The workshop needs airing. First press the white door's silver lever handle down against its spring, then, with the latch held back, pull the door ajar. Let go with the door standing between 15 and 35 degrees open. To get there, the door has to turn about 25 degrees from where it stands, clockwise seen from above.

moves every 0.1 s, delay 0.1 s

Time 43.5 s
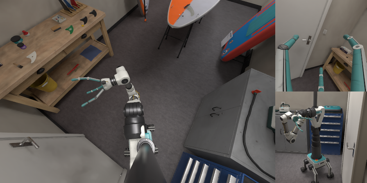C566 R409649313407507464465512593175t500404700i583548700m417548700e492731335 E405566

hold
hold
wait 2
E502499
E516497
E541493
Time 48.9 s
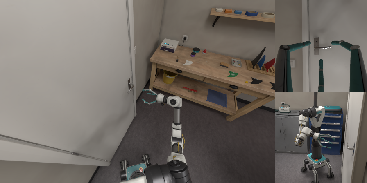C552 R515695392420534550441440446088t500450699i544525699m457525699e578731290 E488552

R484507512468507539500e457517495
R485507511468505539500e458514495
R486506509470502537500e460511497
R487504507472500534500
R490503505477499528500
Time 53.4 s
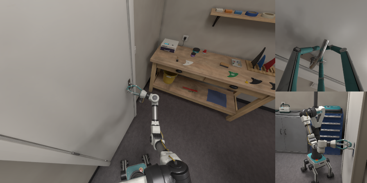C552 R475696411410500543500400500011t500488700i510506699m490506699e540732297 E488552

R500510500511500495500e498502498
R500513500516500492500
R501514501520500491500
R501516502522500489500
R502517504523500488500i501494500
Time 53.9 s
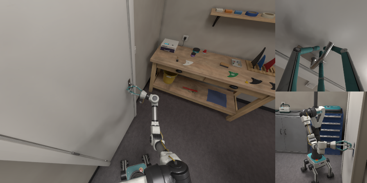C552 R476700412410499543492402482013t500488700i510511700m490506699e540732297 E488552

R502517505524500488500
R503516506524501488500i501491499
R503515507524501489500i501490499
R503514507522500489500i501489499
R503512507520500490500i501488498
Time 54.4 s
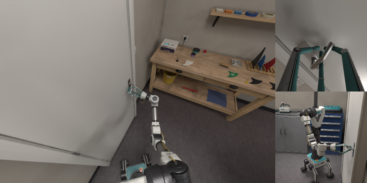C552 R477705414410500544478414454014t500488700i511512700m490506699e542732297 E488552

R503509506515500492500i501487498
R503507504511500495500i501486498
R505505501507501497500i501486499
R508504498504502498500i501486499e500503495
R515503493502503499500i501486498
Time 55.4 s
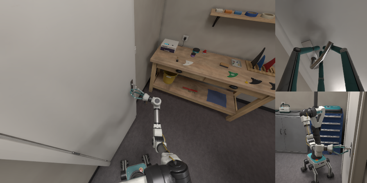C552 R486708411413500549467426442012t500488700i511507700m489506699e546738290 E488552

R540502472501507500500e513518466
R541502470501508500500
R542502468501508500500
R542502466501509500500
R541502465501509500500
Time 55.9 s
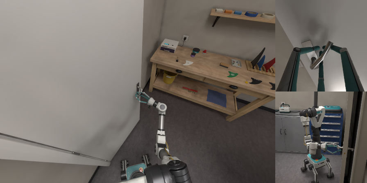C552 R502708401419500558461425446012t500488700i511506700m489506699e551745276 E488552

R540502464500508499500i500488498e511513458
R538501464500508499500
R537501464501508499500
R534502465501508500500
R532502466501507500500i500489498
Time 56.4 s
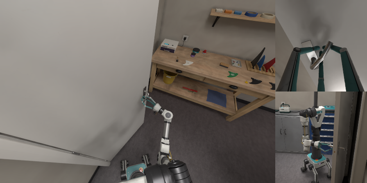C552 R516708388426500567455425451012t500488700i511505699m489506699e555749259 E488552

R530502467501507500500
R527501469501506500500
R524501472501506499500e499503468
R521501474500505500500
R517501478499505501500i500490498
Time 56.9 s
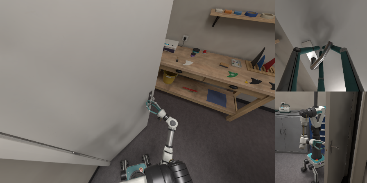C552 R527708376433500574451425455012t500488700i511505699m489506699e555751246 E488552

R514500481498504503500
R509498484495503506500
R504496487492502510500i500491499
R500492490489501513500
R497491493487500516500i499492499
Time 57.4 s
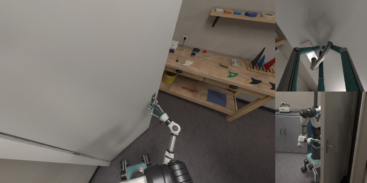C552 R531707370436500577455419462012t500488700i511505699m489506699e554751240 E488552

R495488494485500518500i499492499
R494487494484500520500
R495485495484500520500i499493499
R495485496484500520500e492500508
R496484496484500520500i499494499
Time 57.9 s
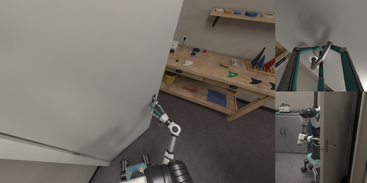C552 R530702368436500577476405481011t500488700i511504699m489506699e552751241 E488552

R497482497485500519500t500497500i501497499m498501500
R498482498487500516500t500492500i507501500m493504500
R499482498490500512500t500487500i514506500m488507500
R499486498t500484500i520510500m485508500
Rt500483500i517513500m485509500
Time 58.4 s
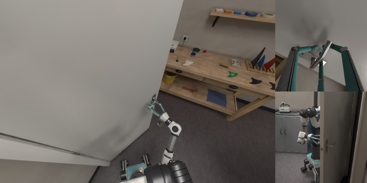C552 R529696367436500577498400498032t500477700i521506699m480511699e551751245 E488552

Rt500483500i514513500m485509500
Rt500483500i512511500m485509500
Rt500483500i513510500m485509500
Rt500483500i514509500m485509500
Rt500483500i515509500m485509500
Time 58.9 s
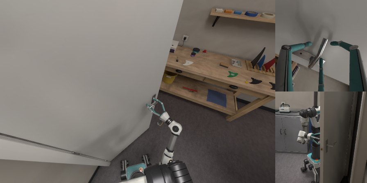C552 R529695367436500577500400500089t500448700i544525699m456525700e551751245 E488552

Rt500483500i515509500m485509500
Rt500484500i515509500m485509500
R500498497t500484500i515509500m485508500
R504498493t500484500i515509500m485508500
R509498487t500483500i515508500m485508500
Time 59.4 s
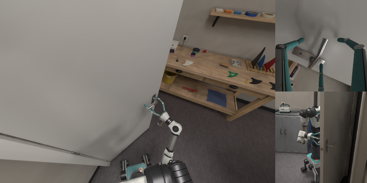C552 R529695366436500577500400500146t500421700i569540700m432540700e551751245 E488552

R516498479t500486500i512507500m487507500
R524498473
R536498473
R546498476
R551498482e529497493
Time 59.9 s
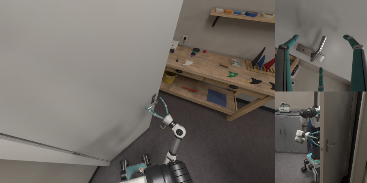C552 R537694359437500577500400500175t500404700i583548700m416548700e557751238 E488552

R551499487e528496498
R544498491e524496501
R533498494
R520498496
hold
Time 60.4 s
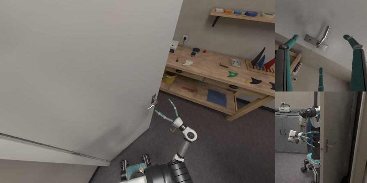C552 R555694355436500577500400500175t500404700i583548700m416548700e566749238 E488552

hold
R500499499
hold
hold
hold
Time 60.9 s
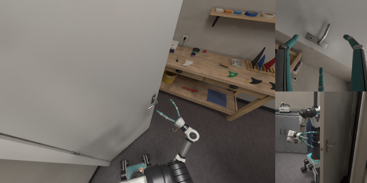C552 R556694354436500577500400500175t500404700i583548700m416548700e566749238 E488552

hold
hold
hold
hold
hold
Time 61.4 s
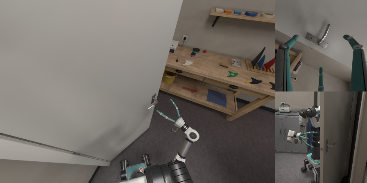C552 R556694354436500577500400500175t500404700i583548700m416548700e566749238 E488552

done
